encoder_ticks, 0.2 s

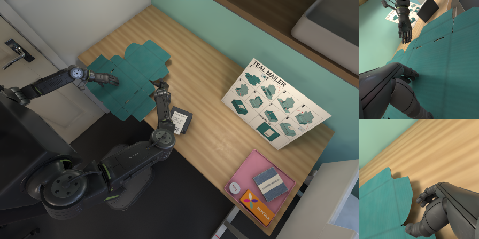R joints 58 17 -92 61 61 -17 118, 614 41 868, 10 92 -37, 73 -32 -60, 44, tips 13 11 105, 17 68 105, 3 68 105, -10 68 102, -23 70 92. L joints -9 40 -7 99 67 -44 -55, 434 284 814, 21 -1 -98, -65 75 -14, 81, tips 12 13 102, 18 -89 104, 3 -90 105, -11 -90 102, -24 -88 86. Torso joints 814. Base. Camera 270 -404 1736, 27 21 -94, 64 -77 1
2709,2242,999,2738,2740,1855,3393,44,13,11,105,17,68,105,3,68,105,-10,68,102,-23,70,92,1940,2502,1965,3169,2813,1546,1426,81,12,13,102,18,-89,104,3,-90,105,-11,-90,102,-24,-88,86,814,0,0,2048

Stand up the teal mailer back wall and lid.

2661,2218,1063,2684,2703,1901,3456,44,13,11,105,18,67,105,3,69,105,-10,68,102,-23,70,92,1896,2486,1985,3163,2885,1631,1304,81,13,9,103,18,-89,104,4,-90,105,-11,-90,102,-24,-88,86,814,0,0,2048
